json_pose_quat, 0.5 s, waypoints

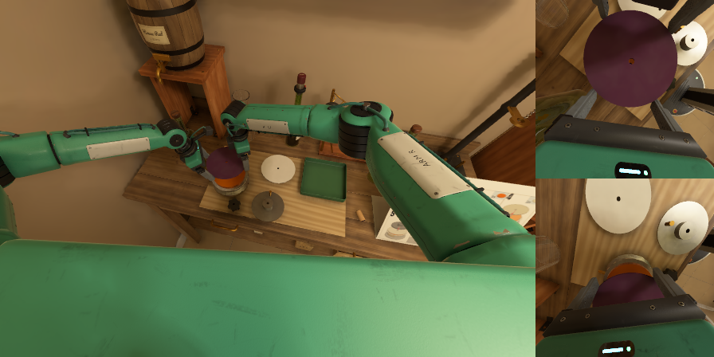R 617 130 156, 1 -1 -100, -94 -35 0, 101. L 567 257 153, 12 -28 -95, -93 -37 -1, 100. Base. Head 3 58. Camera 126 7 801, 52 3 -85, 5 -100 0
{"right": {"position": [0.617, 0.130, 0.156], "rotation": [0.003, 0.823, -0.568, 0.005], "gripper": 0.101}, "left": {"position": [0.567, 0.257, 0.153], "rotation": [0.084, 0.816, -0.557, 0.129], "gripper": 0.100}, "base": [0.000, 0.000, 0.000], "head": [0.053, 1.014]}

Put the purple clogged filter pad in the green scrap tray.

{"right": {"position": [0.608, 0.067, 0.165], "rotation": [0.001, 0.801, -0.598, -0.001], "gripper": 0.100}, "left": {"position": [0.570, 0.191, 0.161], "rotation": [0.095, 0.792, -0.590, 0.127]}}
